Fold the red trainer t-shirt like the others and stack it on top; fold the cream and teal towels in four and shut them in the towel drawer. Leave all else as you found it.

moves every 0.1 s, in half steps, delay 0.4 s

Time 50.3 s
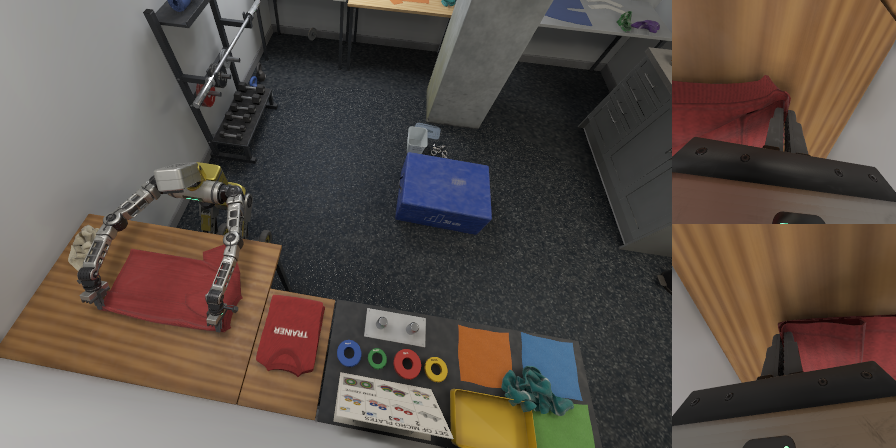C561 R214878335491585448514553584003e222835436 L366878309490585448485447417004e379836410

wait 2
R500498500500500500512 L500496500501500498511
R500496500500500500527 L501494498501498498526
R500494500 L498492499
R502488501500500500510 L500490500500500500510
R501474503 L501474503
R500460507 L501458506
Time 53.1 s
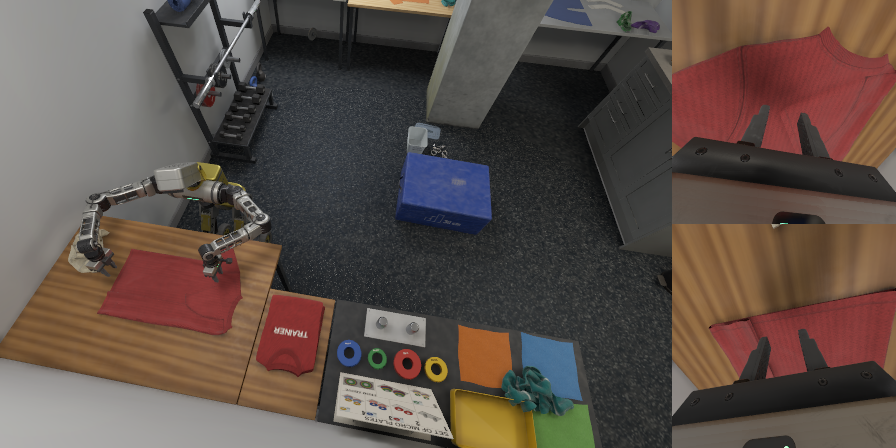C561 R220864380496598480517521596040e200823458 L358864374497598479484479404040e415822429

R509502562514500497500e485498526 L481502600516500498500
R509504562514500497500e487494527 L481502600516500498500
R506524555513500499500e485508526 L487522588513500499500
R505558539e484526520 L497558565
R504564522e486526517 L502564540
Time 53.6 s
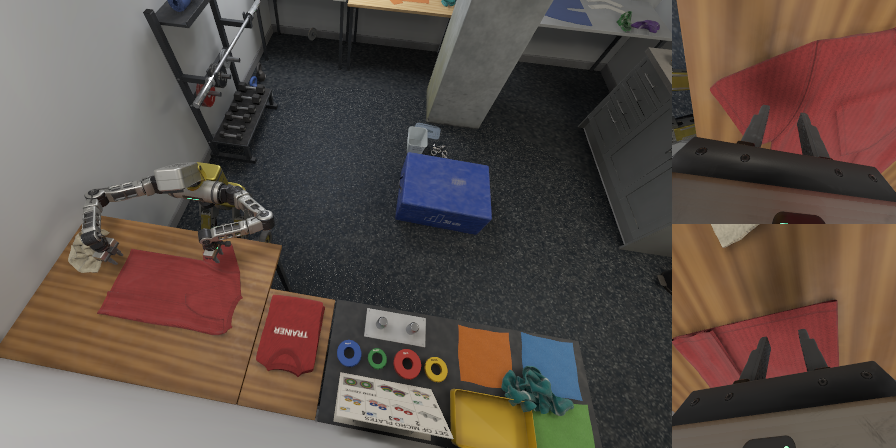C561 R222865397499600493517507598040e195824465 L353865402500600493483493402040e419821433

R503534509e493510510 L502534518
R501508503
hold
hold
R500514500 L500514500
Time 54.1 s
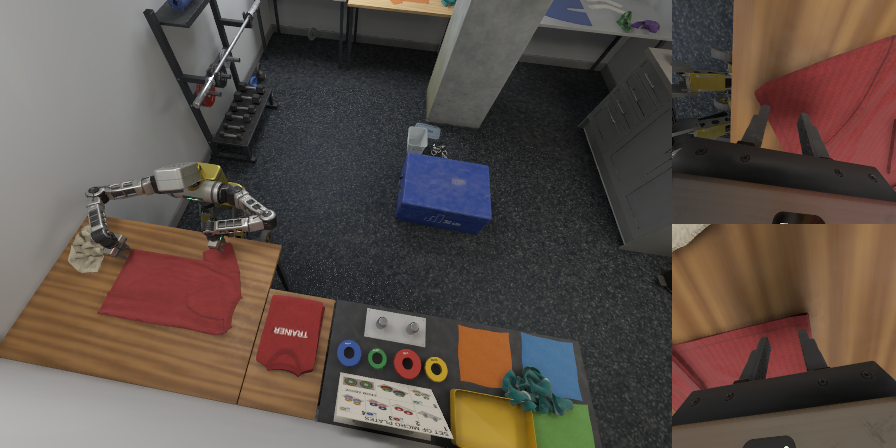C561 R224875408499600500517500598040e191827471 L352875419501600499483500401040e422824435

R500528500501498498500 L500530500502502501500
R500536500 L500536500
R499532497 L500532500
R500520500 L500518500
L500506500
hold
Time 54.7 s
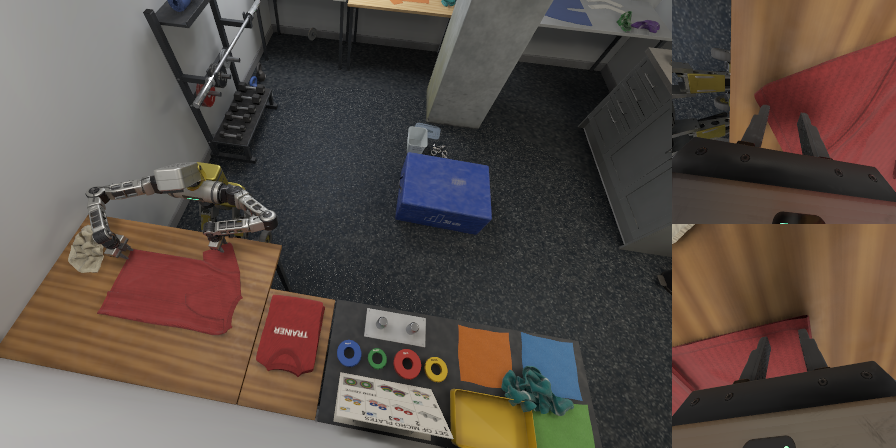C561 R224879408500600500517500599040e190829472 L352879420500600500483500402040e422826435

hold
L500502500
R500502500 L500504500
R500504500 L500504500
R500506500 L500504500
R500506500 L500506500
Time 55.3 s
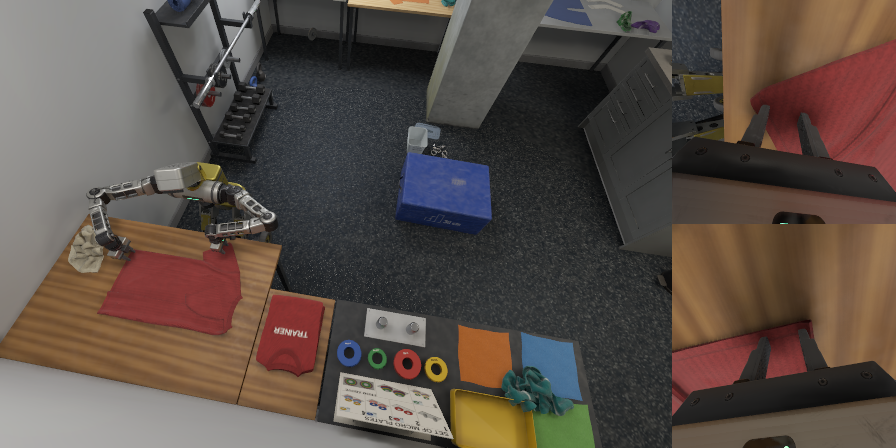C561 R224883408500600500516500599040e190830472 L352882420500600500483500402040e422827434

R500506500 L500506500
R500506500 L500504500
R500506500 L500504500
L500504500
R500504500 L500504500
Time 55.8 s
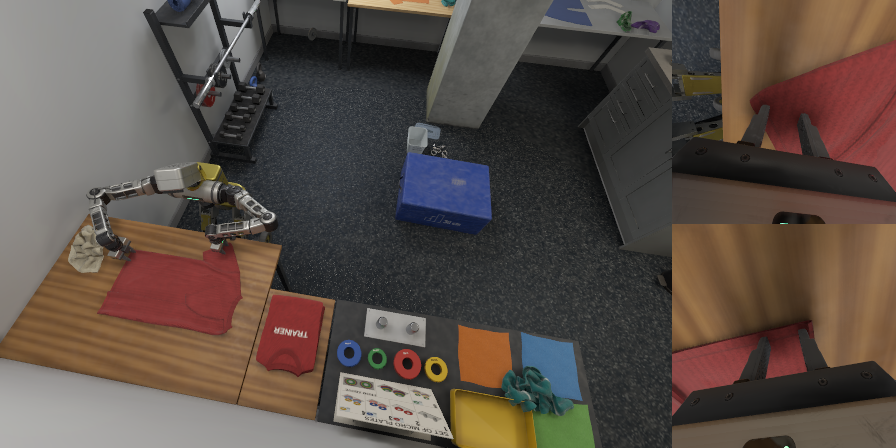C561 R224884408500600500516500599040e190831472 L352884419500600500483500402040e422828434

R500504500500500500496 L501504498500500500495
R499506497 L499504497
R499506497501500498496 L499506497502500501490
R498504496 L501504496
R498506496500500500496 L499504494500500500497
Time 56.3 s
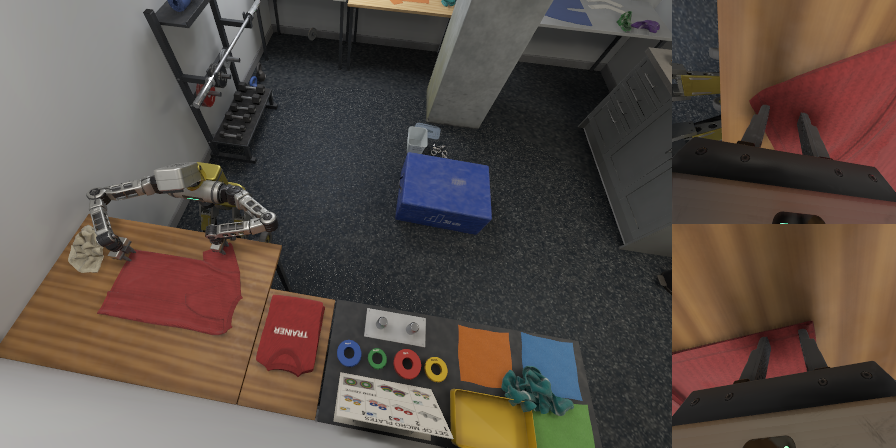C561 R224884408500600500517500599040e190831471 L352884420500600500483500402040e422828434

R499506494
R501506496500500500495 L499506494500500500496
R501506496
R501506496500500500496 L499504494500500500496
R499506494
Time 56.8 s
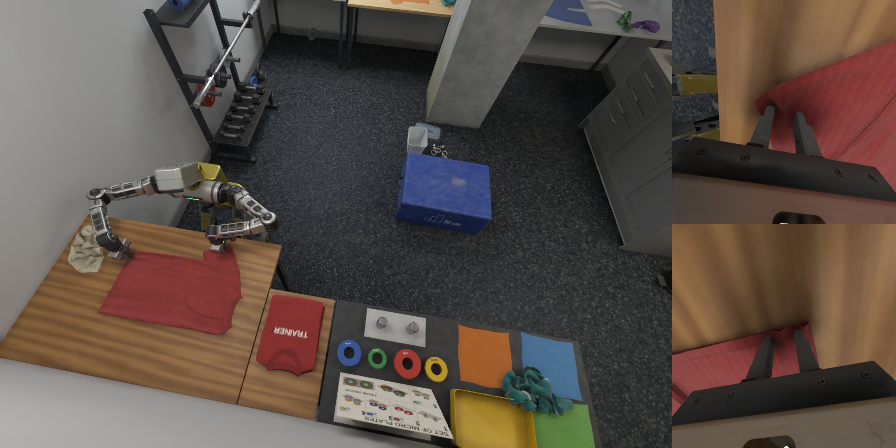C561 R224884407500600500517500599028e190831471 L352884419500600500483500402028e422828434

R499506494500500500496 L499504494501500498496
R499506494
R499504494501500498496 L501506496500500500496
R499506494 L499506494
R499506494500500500497 L499504494500500500497
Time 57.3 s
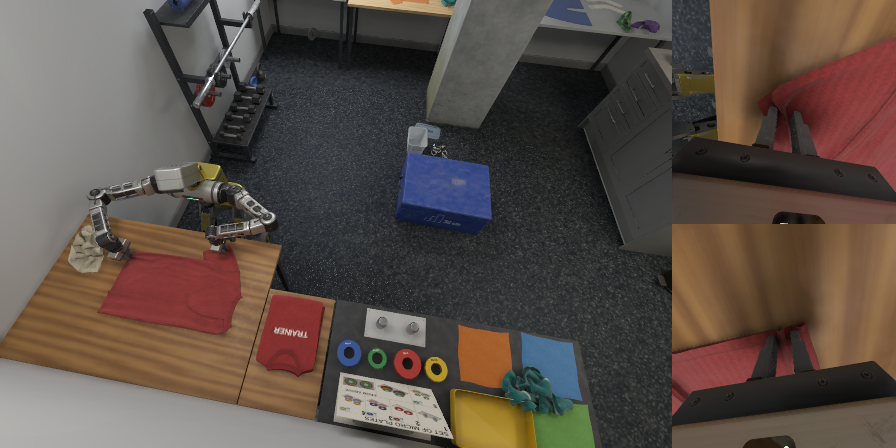C561 R223884406500600500517500599016e190831471 L351884418499600500483500402016e422828434

L499506494
R499506494500500500497 L501506496500500500497
L499504494
R499506494 L499504494
L500506493
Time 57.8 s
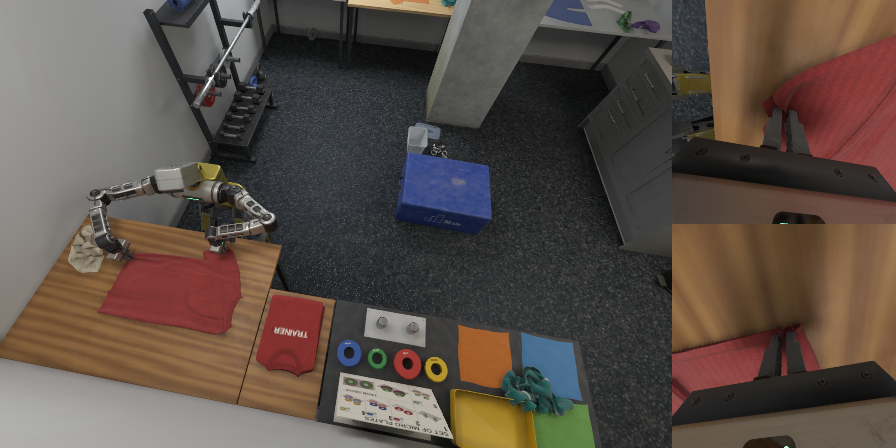C561 R223884405501600500516500599008e191831470 L351884417499600500483500401008e422828434

hold
R499506497
hold
hold
R499508497
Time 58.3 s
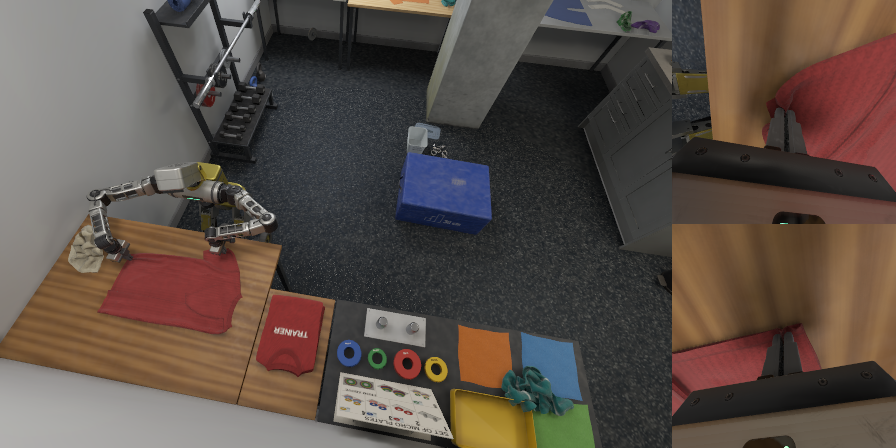C561 R223884404501600500517500599003e191831469 L351884416499600500483500401003e421828433

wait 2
R499500497 L499482494499500497500
R499494497501502503500 L498460492
R498488496 L498448489498500499500
R501484496 L498446484497500501500
R500482493 L496448478497500501500
R498484492 L493448471497500501500
R497486491 L493452467496500499500
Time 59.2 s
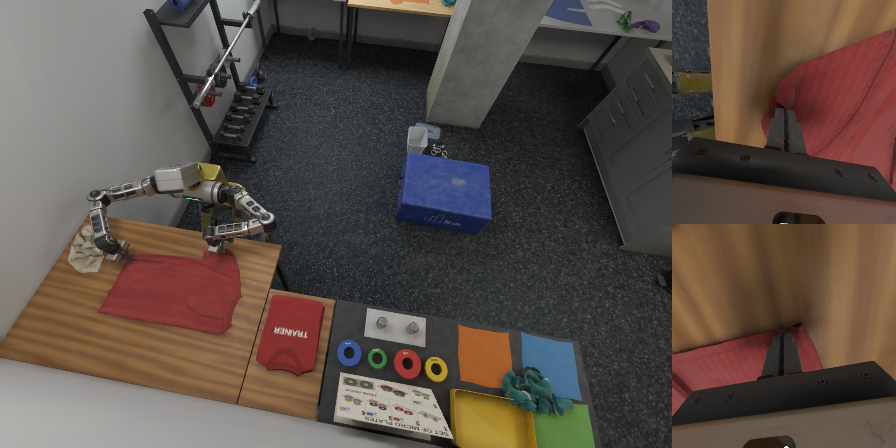C561 R223883404500600500517500598003e191831469 L351879415500600500483500401003e421827433

R499486490 L494454462494500501500
R499486487 L493456457494500501500e484480492
R499486487 L492458451494500501500e480476491
R497488486 L491464448494500501500
R498488484 L491466446493500500500
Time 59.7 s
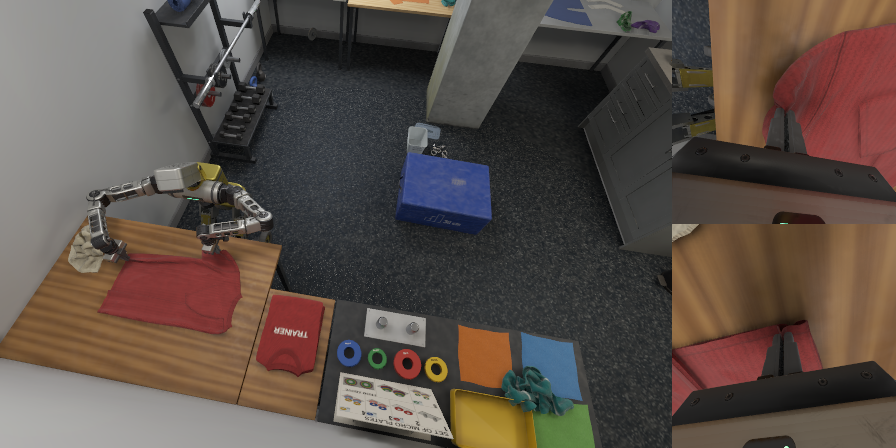C561 R223879402500600500517500598003e192829467 L350865407500600497483497402003e418822432

R498490482 L491470441493500500500
R497492483 L489474437492500502500
R497494483 L490478436492500502500
R498494482 L489482434492500502500
R496494481 L488488432492500502500
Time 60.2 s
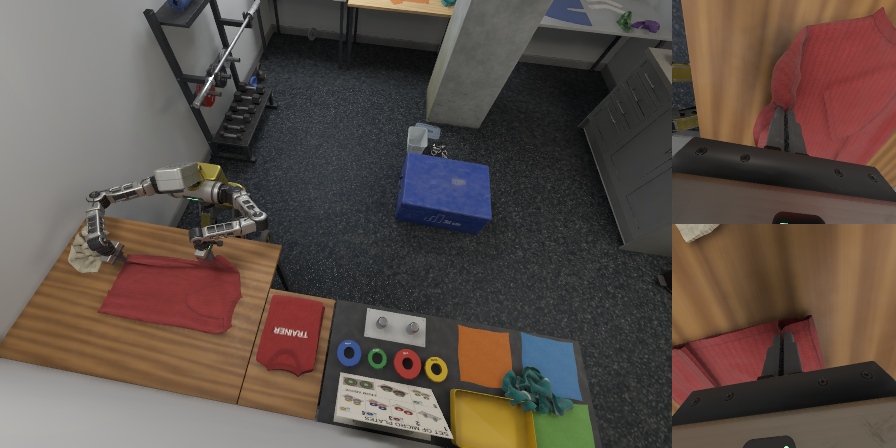C561 R222875397500600500517500598003e195827463 L347853392499600491483491402003e411816428

R496496481 L488492432492500502500
R498498482 L490496433490500501500
R498500482 L490500433490500501500e468492486
R498500482 L490504433492500502500e467496485
R496502481 L490506433492500502500
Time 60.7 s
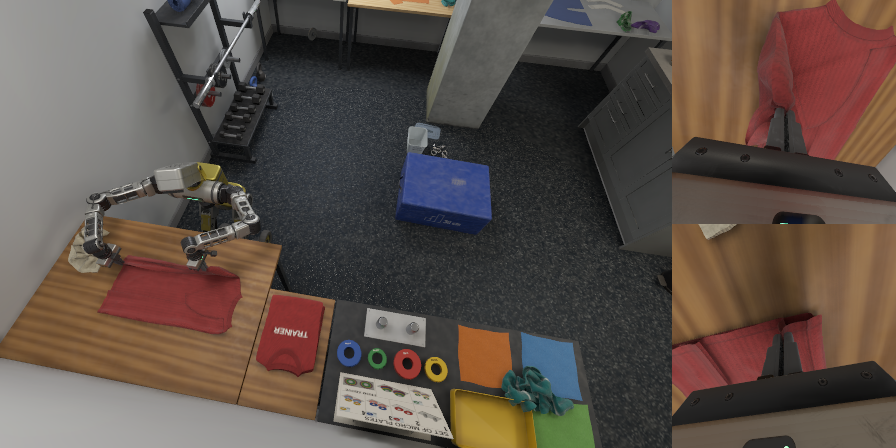C561 R221874393500600500517500598003e197827461 L344849376498599485483485403003e404815423

R498504482 L489514434492500502500
R498504482 L489518437492500502500
R497506483 L491522441492500502500
R498508484 L492526444492500502500
R497508486 L490530447493500500500
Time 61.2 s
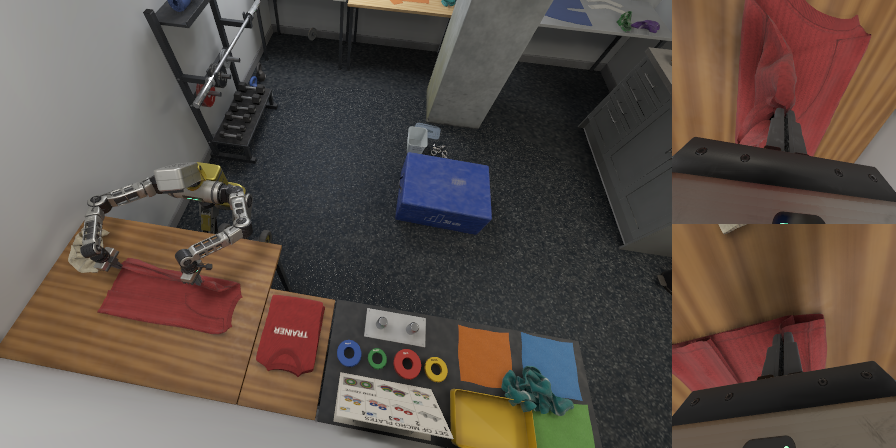C561 R221874387500600500517500598003e200827456 L341850355496597477483477404003e392815418

R497508486 L492534451493500500500
R497510486 L494538455494500501500
R498512489 L494542459494500501500
R498512492 L493544464494500501500
R500514493 L494544469494500501500
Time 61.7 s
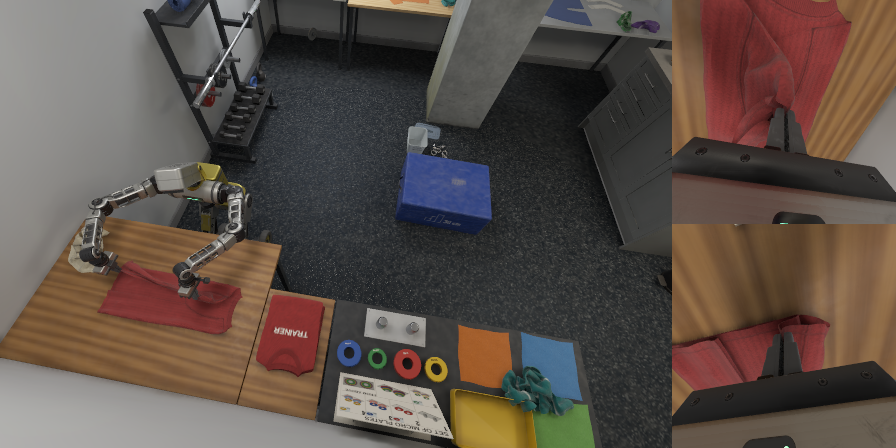C561 R220876383500600500517500598003e203827453 L338858341496596471483471406003e383820413

R500514493 L497548476
R499514494 L498550482497500501500
R498514496 L499552487
R498514499 L500548493
R500510500 L499530497
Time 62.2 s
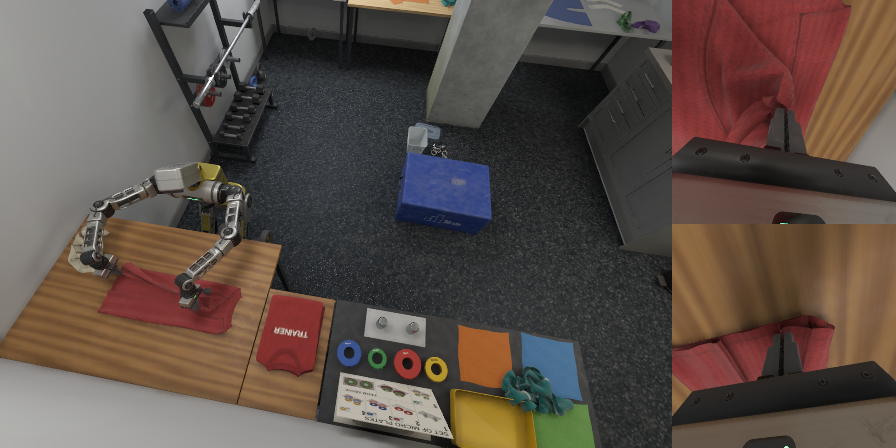C561 R220879381500600500517500598003e204829451 L337869332495594467484467407003e378825411

hold
R500500500
hold
hold
hold
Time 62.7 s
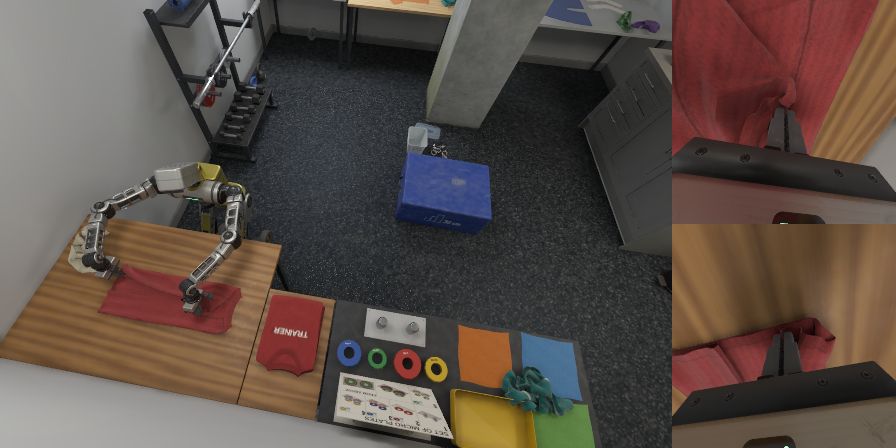C561 R219882380499600500517500598003e204830450 L337880330495594467484466407003e377831410

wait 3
R499500494500500500512 L499502494500500500512
R498500489500500500527 L499500487500500500527
R498498484 L497498483
R498494482500500500510 L493494481497500501510
R496488473 L493486471486500503500
R495480468 L493476464478500504500
R495460475 L497458469478500504500
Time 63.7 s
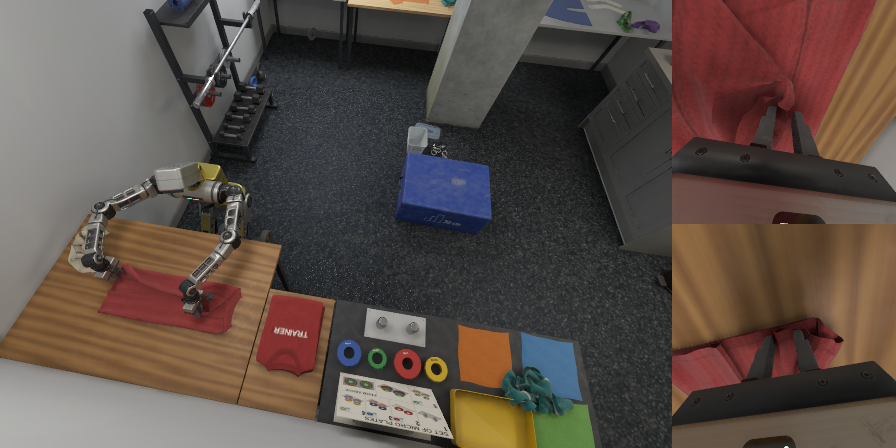C561 R219882379499600500518500598030e206830449 L337879328495594467484466407030e374831409

R497444486 L498444482481500504500
R500442500 L499442497
R502450511 L502450511500500500500
R500456517 L502454518506500499500
R501458520 L506458523506500499500
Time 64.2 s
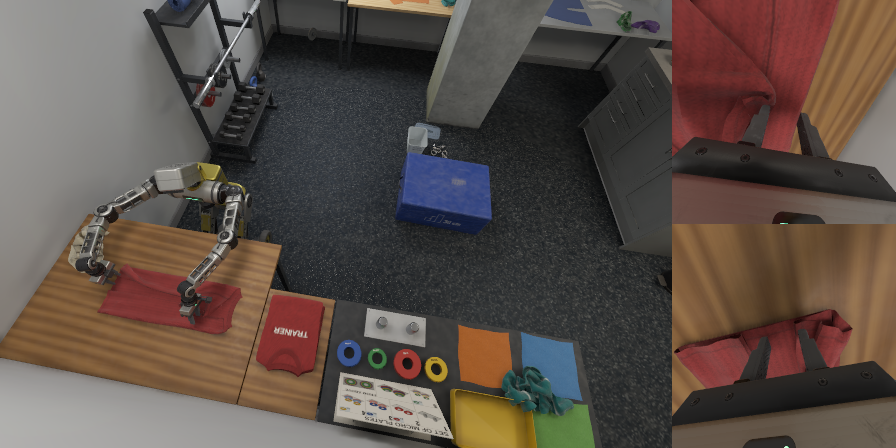C561 R218875372500600500518500598040e213827443 L335872320492588454485453413040e374829410

R504470527 L524474543511500498500
R505486535 L544490563518500498500
R505494539e467492535 L555498573521500497500
R504494541 L555500576522500496500
R504494541 L554500577522500496500
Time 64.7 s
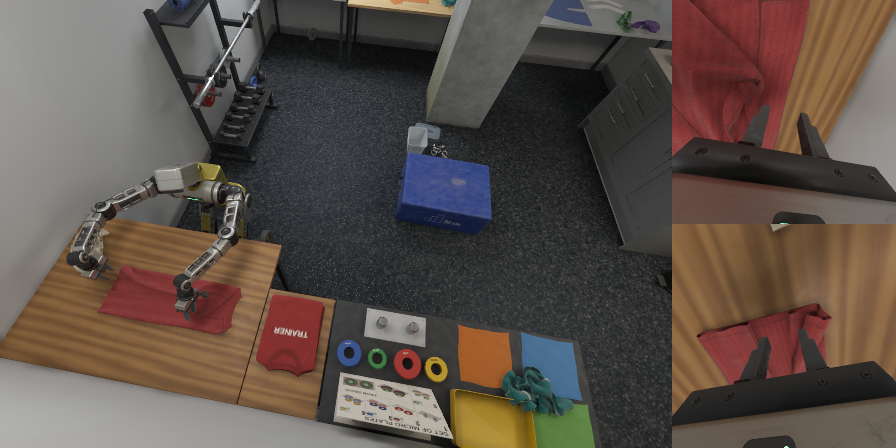C561 R218863375500600500518500598040e212822445 L336860324492588453485453413040e376824411

R505494539499498497500 L554500577522500496500
R505492539 L557498577524500497500e555490530
R504492541 L557498577524500497500
R504494541 L554498577524500497500
R505494539 L554498577522500496500
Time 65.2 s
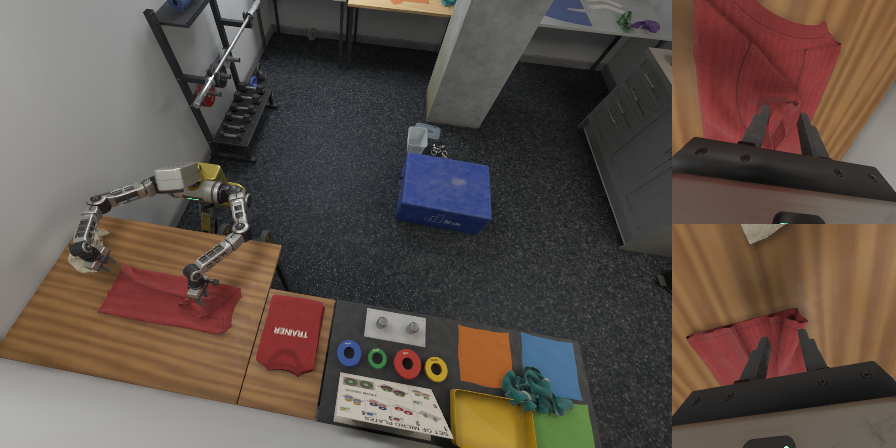C561 R220860386499600500518500598040e203821454 L349859343495595470484469406040e394821416

R505494539 L555498576522500496500
R504494537 L551498571522500496500
R502496523 L532498546514500497500
R500498507 L510498517506500499500
hold
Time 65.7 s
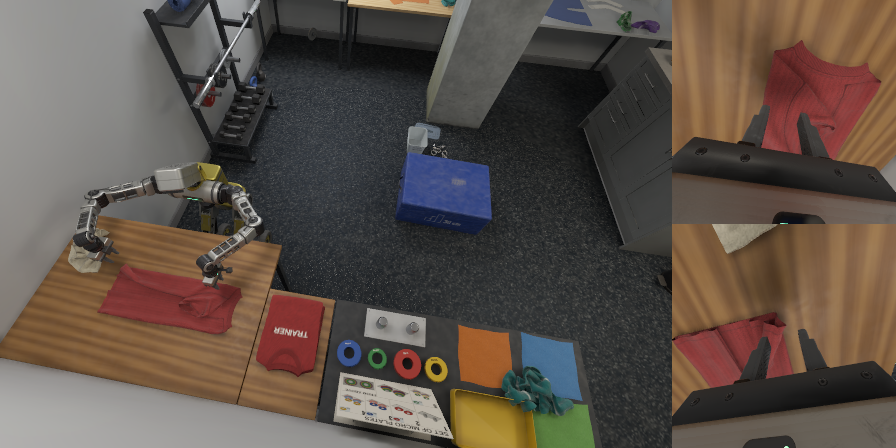C561 R221858398500600500517500599040e196821464 L366858365499600491483491402040e411820426

hold
R502506501500500500497 L490506491497514498500
R503510499500500500494 L480510484493528496500
R503512499 L475512480492534494500
R503512499500500500496 L475510480490534493497
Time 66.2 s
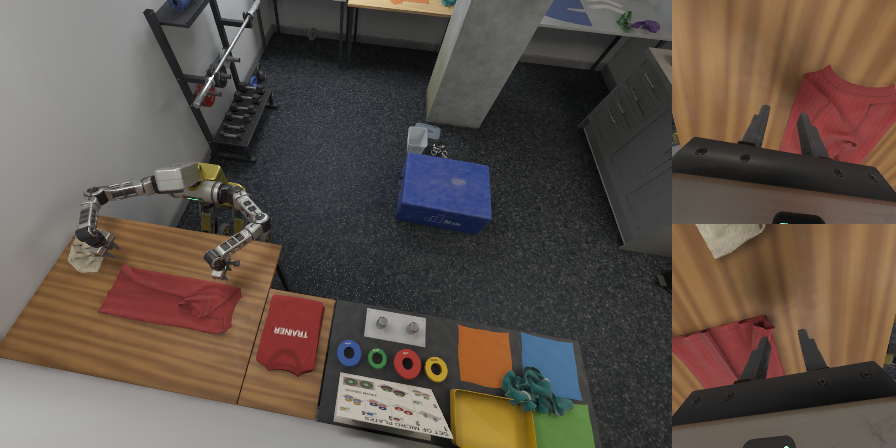C561 R221858402500600500517500599040e195822466 L371857373500600500483500401040e414821429

R502512501 L475510480490534493500
R502512501500500500497 L475510480492534494500
R504512501 L475510480492534494500
R504512501500500500497 L475510480492534494500
R503510499 L475510480492534494500
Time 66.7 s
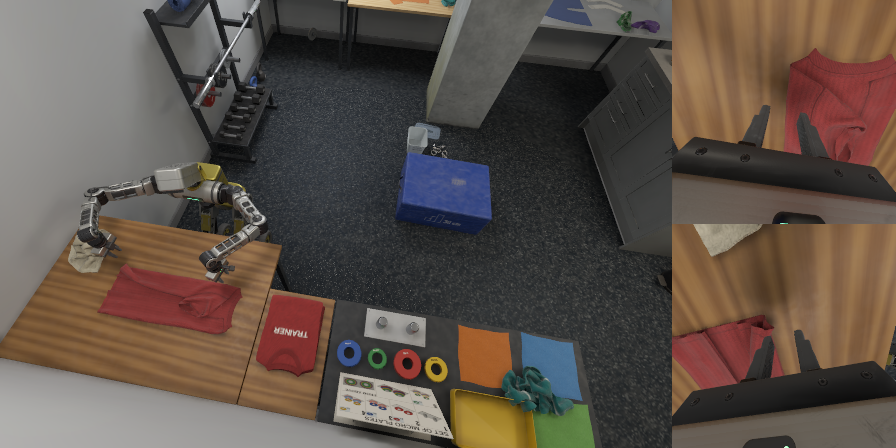C561 R222860402500600500517500599030e194823466 L366860369504600492458495410037e410821425

R503510499500500500496 L476510482492534494500e488498492
R504512501 L475510480490534493500e487492494
R503512502500500500497 L475508480490532493497e487500491
R502512501 L475508480492532494500e487504491
R503512499500502500497 L473510482492534494500
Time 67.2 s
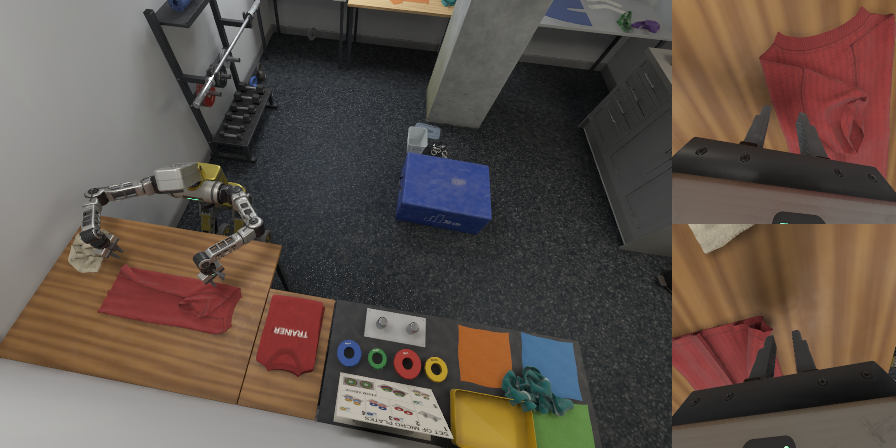C561 R223863402500600500517500599024e194824466 L360862364505599484433492426037e407822423

R504512501 L475510480492534494500
R504510501500500500496 L473510482492534494500
R503510499 L472508481492534494500
R503512499 L473510482492534494500
R502512501 L475510480492534494497
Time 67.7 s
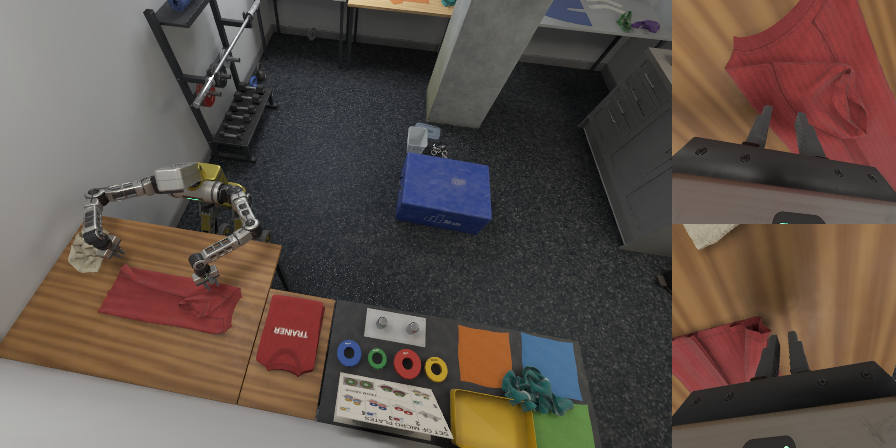C561 R224866402500600500518500598014e194825466 L352865358504596473411491455034e403822420

R502512501502500501497e500498500 L475510480490534493500
R503512499e501498498 L472508481490532493500
R504510501500500500495 L473510482492532494500
R504512501 L473510482492534494500
R503514499 L473510482492532494500
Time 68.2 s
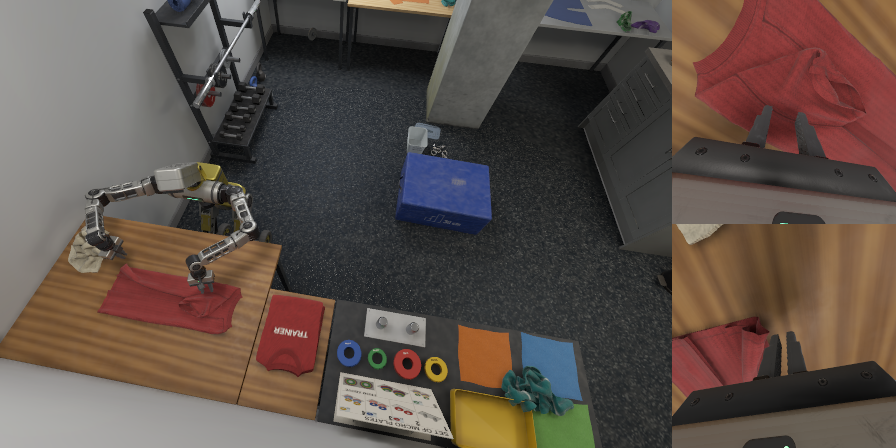C561 R225869402500600500517500598009e193826466 L345868354500594466402494483032e400823419

R501522496 L481522482495520497500
R498532492 L492536483
R498538489 L497542483
R499538487 L498540482
R497524476 L497524472
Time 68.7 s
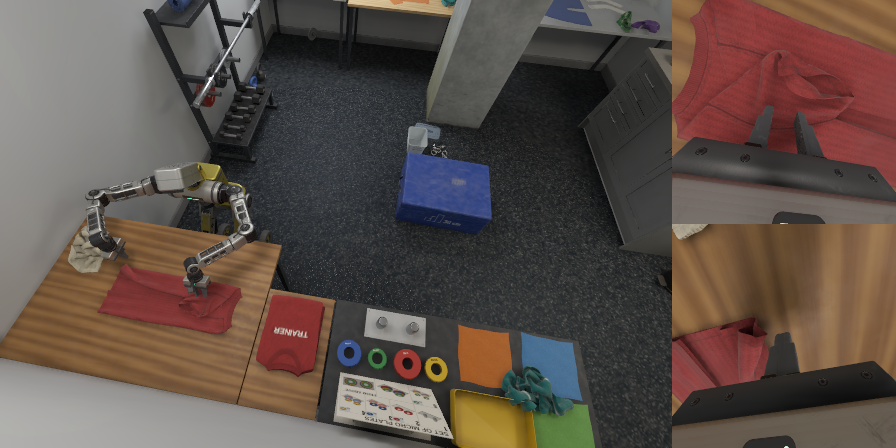C561 R225873402500600500517500598000e193827466 L337871348493591459401500516031e397826416

R493508464 L496510463
R493500457 L494500459499500502497
R493500457 L495500458499500502509
R493502457 L496500456
R492502458 L495500458
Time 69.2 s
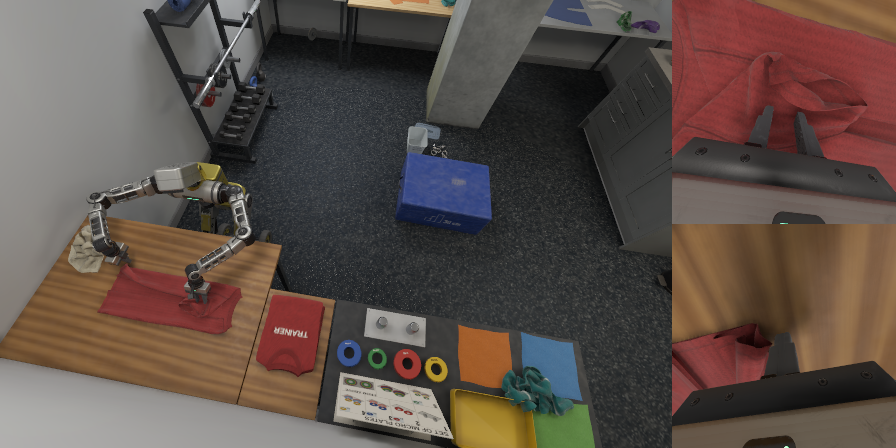C561 R225881398500600501517499598000e194830463 L336880343493591459401500517031e394830414

R492500458 L495500458
R493500457 L493500457498500499500
R492502454494500501500 L494500455492500502500
R491502453486500503500e516496484 L497500455483500503500
R491500453483500503500e513494487 L500500454479500503500
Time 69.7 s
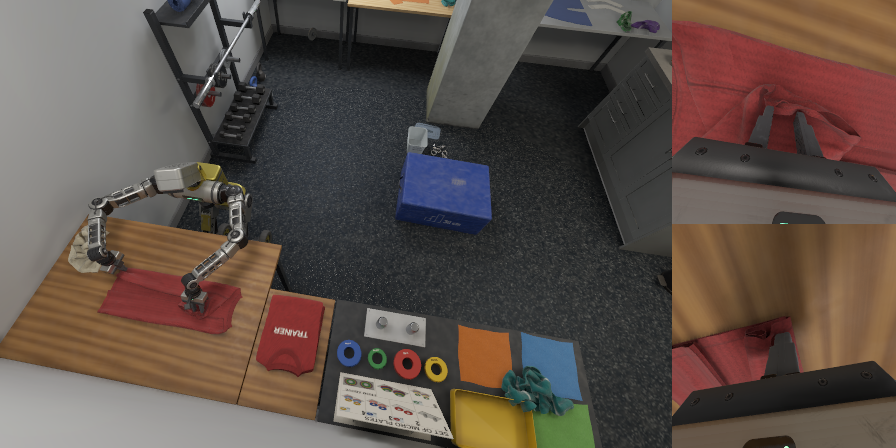C561 R223882387500600501517499598000e200830455 L335880332492591459401499517030e384832411

R492500451483500503500 L495500453479500503500
R492502451484500502500 L495500453479500503500
R492498454486500503500 L497494457482500502500
R494476469491500503500 L497476472489500502500
R498456484 L497454486
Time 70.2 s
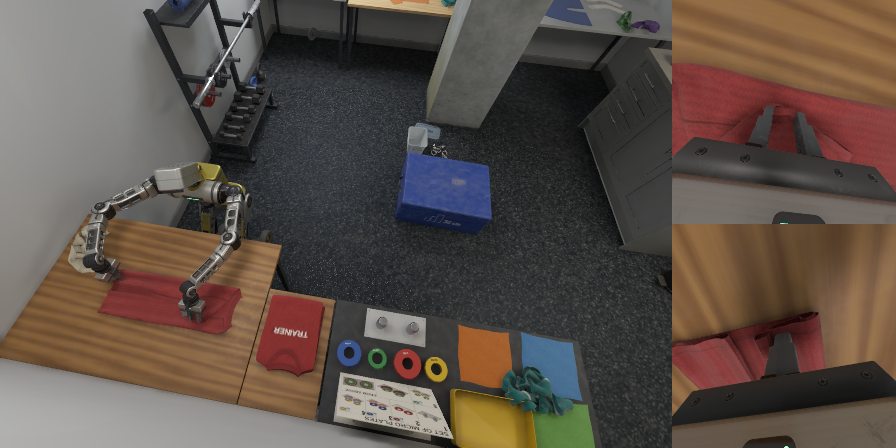C561 R221882374499600493517507598000e206829448 L334880319491586450401500517030e375834409

R499444494 L499442494
R501450496 L499446494
R499470497 L499468497
R500490500
L500500500
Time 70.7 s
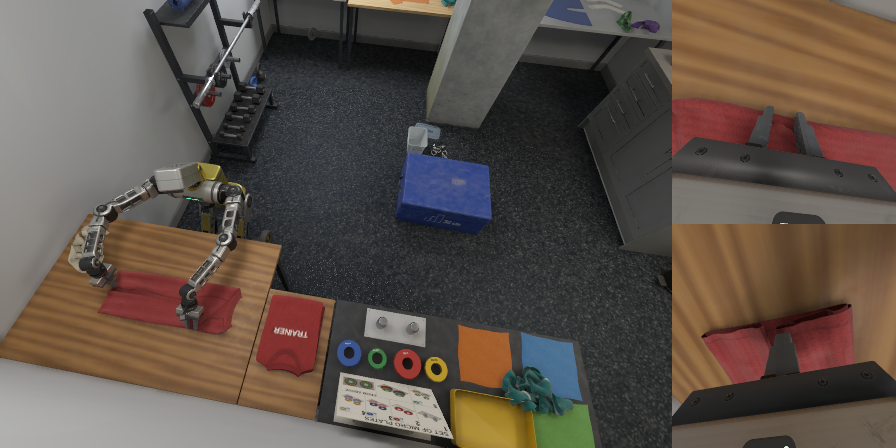C561 R219877365497599483517517597000e210828445 L333875310489579440401500517030e370834409

hold
R500500500500500500510 L501500503500498500500
R501502503501500498506 L511502512505486503500
R503502507503500499500 L520502523510474507500
R503502509503500499505 L524500528512470508500
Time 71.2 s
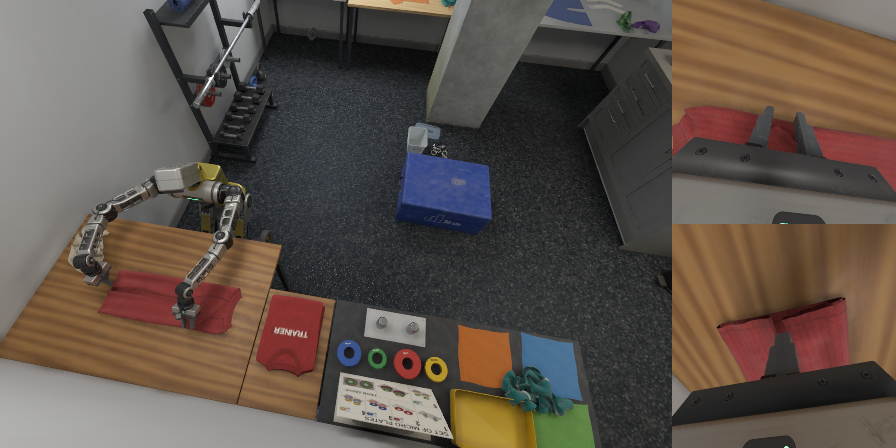C561 R219870364497599483517517597000e212825444 L333867310489579440401500517030e367831409

R501500510503500499507 L525500531512470508500
R501500510503500499500 L525500531513470509500
R503500509503500499503 L525500531513470509503
R502502508504500498500 L523500530512470508500
R501502510506500499503 L523500530512468508500
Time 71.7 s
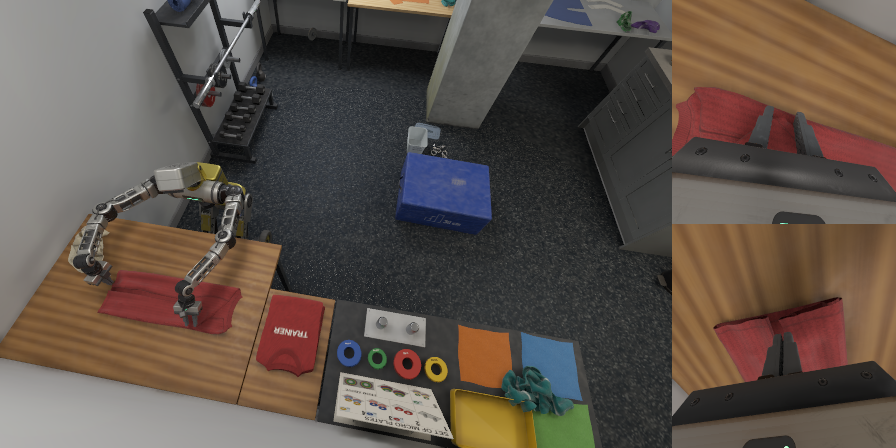C561 R219870366497599485517515597008e211825445 L337868315496583444400494499030e373829410

R502502511 L523502530512468511500
R503500509503500499503 L522502532512470511500
R502500508503500499500 L524500533513470509500
R502500508503500499500 L522500532512470508500
R503500509503500499500 L523500530512470508500
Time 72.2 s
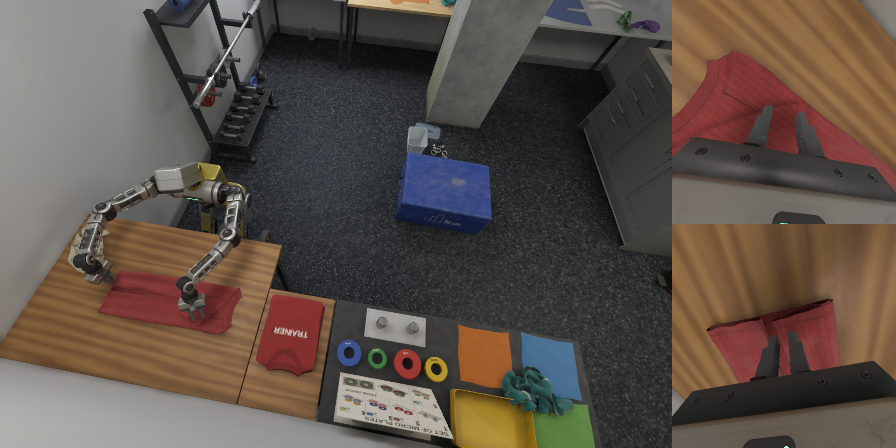C561 R220871368498599489517511598014e211825445 L343868323504589454406488469033e378827411

R503500509504500498505 L522500532513470509500
R502502508506500499500 L522500532513470509500
R501502510504500501503 L520500531512470508500
R503502509503500499500 L520500531512470508500
R501500510503500499503 L521500533513470509503
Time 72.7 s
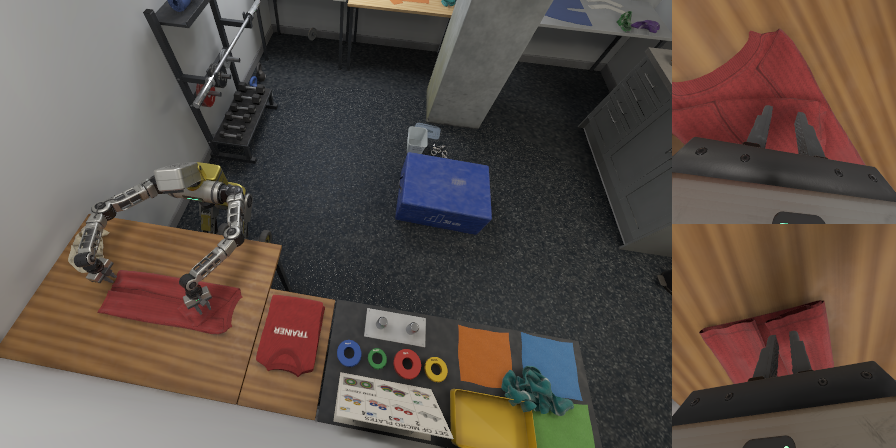C561 R220871371499600491517509598022e210825446 L350868332508594466420486442033e383825412

R502500508503500499500 L521502533513470509500
R503500509503500499500 L522500532513470509500
R503502509504500498500 L520500531513470509500
R501502510504500498505 L520500531512470508500e522492510
R502502508504500501500 L519500532512470508500e523496508
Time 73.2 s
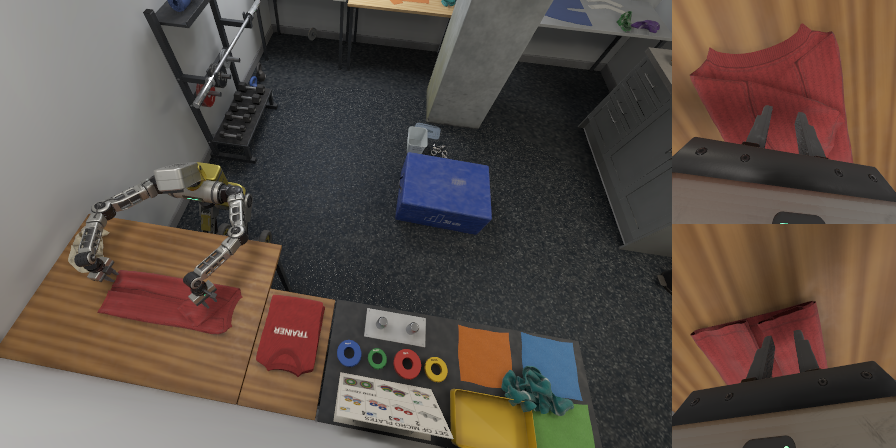C561 R221871373499600495517505598028e209825447 L355868341508598480441488420036e388825413

R503500509504500501503 L520498531512468508500e523500508
R503504509 L520506531513468509500
R501508510503500499500 L519512529512472508500
R502516508 L517524526508484506500
R503524507 L515534520
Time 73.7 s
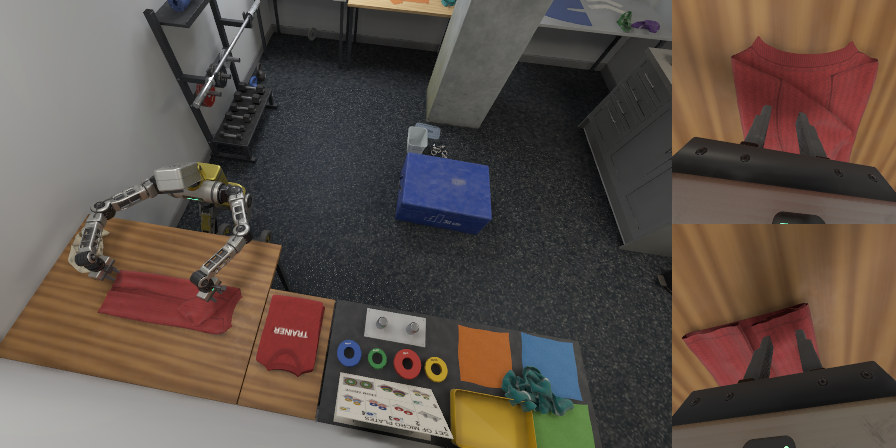C561 R221871376500600498517502598036e209825447 L361868349504600492467494406036e395825416

R500530507 L515544517
R500530507 L514546514
R502520504 L509530508
hold
hold
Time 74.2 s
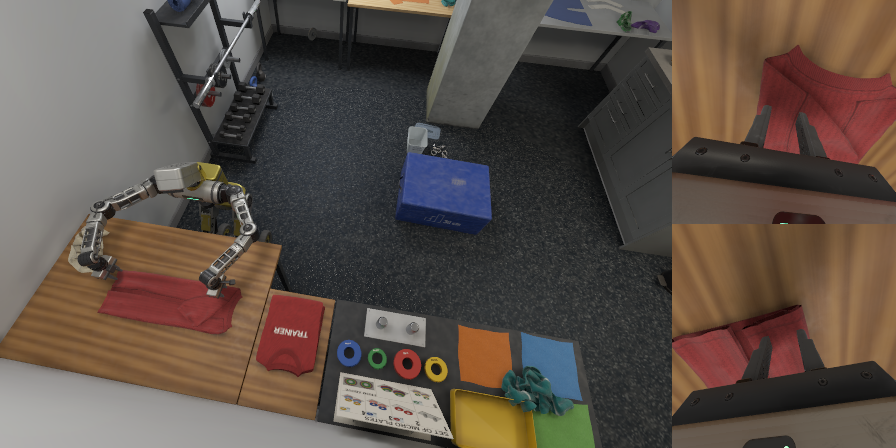C561 R222875378500600500517500599036e207826448 L365872355500600500483500401036e401827418

hold
R498500499 L500502500
R498502499 L500504500
R500506500 L500506500
R502506501 L500506500
R500506500 L500506500
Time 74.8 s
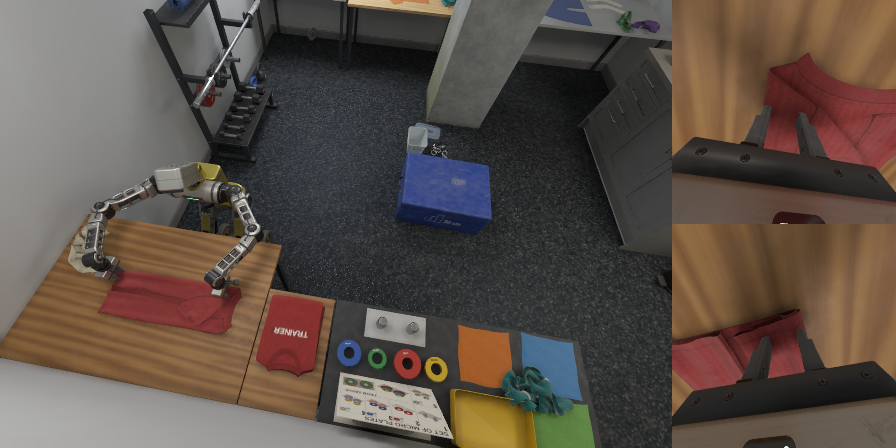C561 R222879379500600500517500599036e206828449 L367879358500600500483500401036e404830419

R500506500 L500506500
R500506500
R500504500
R500504500 L500502500
R500506500
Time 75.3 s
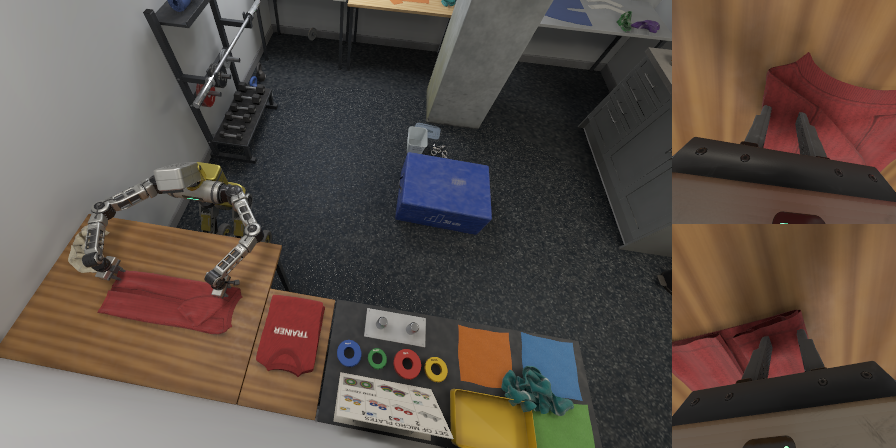C561 R222880379500600500517500599036e206829449 L367880358500600500483500401036e405831419

R500506500 L500504500
R500506500
R500506500
R500506500 L500502500
R500506500 L500504500
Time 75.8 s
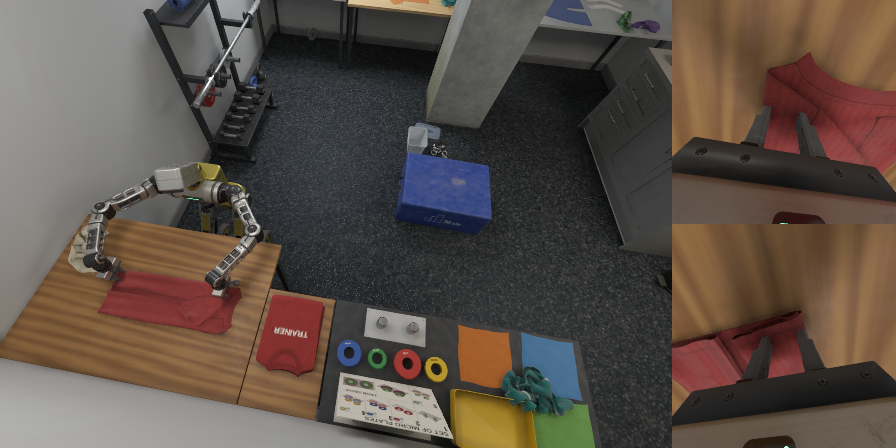C561 R222881379500600500517500599036e206829449 L367881357500600500483500401036e405831419

R500506500 L500506500
R499506502 L500506500
R499506502 L500504500
R500506500500500500497 L499504502500500500497
R500506500 L499506502
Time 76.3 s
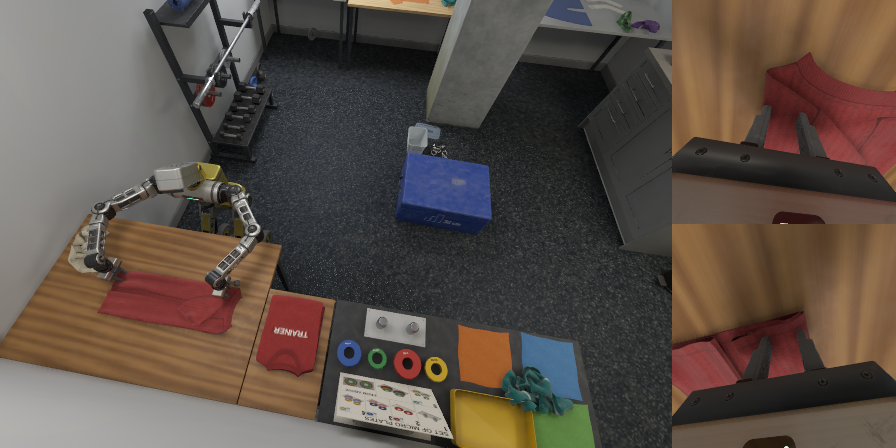C561 R222883379500600500517500599036e205830449 L367882358500600500483500401036e405831419

R501506503500500500496 L501508503500500500504
R499506504 L501506503
R499506504501500498496 L501506503500500500490
L501506503
R501506503502500501496 L501506503500500500496
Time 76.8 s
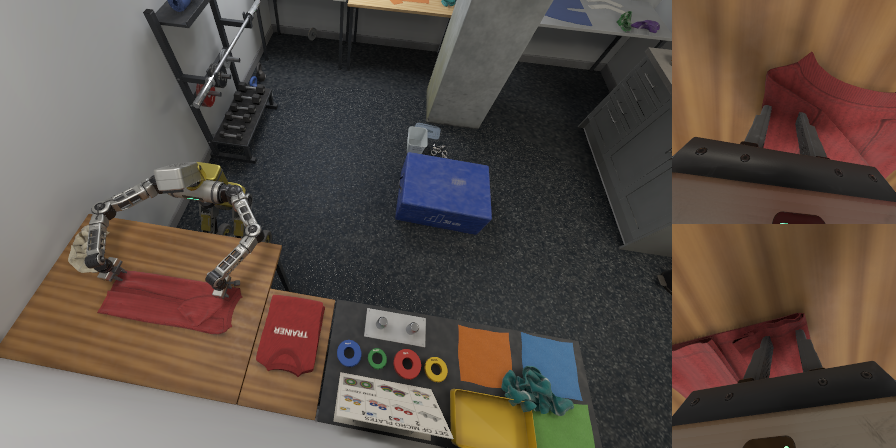C561 R222884379500600499517501598033e205830449 L367883358500600500483500402036e405832419

R501506506 L501506503
R501504506500500500497 L502506504500498500496
hold
R501506503502500501496 L502506504501500498496
R501506503
